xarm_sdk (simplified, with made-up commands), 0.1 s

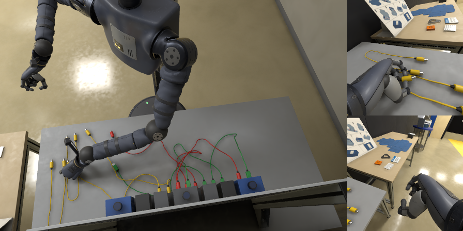R 446 -337 178, 33 34 -88, 72 -70 0, 16, tips 17 25 106, 17 69 108, 6 44 74, -10 40 66, -21 39 60. L 618 -16 9, -3 -42 -91, -100 6 0, 2, tips 17 -34 106, 23 -58 108, 6 -43 68, -10 -40 61, -21 -40 55. Base. Camera 491 511 1108, -33 -24 -91, -60 80 1
right.set_servo_cartesian([446.3, -336.6, 177.9, -179.9, -28.4, 45.7])
right.set_gripper_position(144)
right.move_thumb(17.3, 24.9, 106.0)
right.move_index(17.0, 68.6, 107.7)
right.move_middle(6.5, 43.7, 74.4)
right.move_ring(-9.9, 39.9, 66.4)
right.move_little(-21.0, 38.9, 59.8)
left.set_servo_cartesian([618.2, -15.5, 9.0, 179.8, -25.1, -93.3])
left.set_gripper_position(19)
left.move_thumb(16.5, -33.5, 106.5)
left.move_index(23.3, -57.9, 107.7)
left.move_middle(6.5, -43.5, 68.4)
left.move_ring(-9.7, -40.0, 60.8)
left.move_little(-20.8, -39.8, 55.2)
base.move(0.0, 0.0, 0.0)

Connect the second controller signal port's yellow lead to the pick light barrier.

right.set_servo_cartesian([445.9, -336.7, 177.8, -179.9, -28.4, 45.7])
right.set_gripper_position(146)
right.move_thumb(17.3, 24.8, 106.0)
right.move_index(16.4, 69.1, 107.7)
right.move_middle(6.5, 43.3, 75.1)
right.move_ring(-9.8, 40.4, 66.9)
right.move_little(-21.2, 39.3, 59.3)
left.set_servo_cartesian([618.3, -15.7, 31.8, 179.8, -25.1, -93.3])
left.set_gripper_position(0)
left.move_thumb(19.2, -45.0, 100.0)
left.move_index(21.1, -46.4, 100.9)
left.move_middle(6.5, -43.5, 66.3)
left.move_ring(-9.7, -40.0, 58.6)
left.move_little(-20.8, -39.2, 54.5)
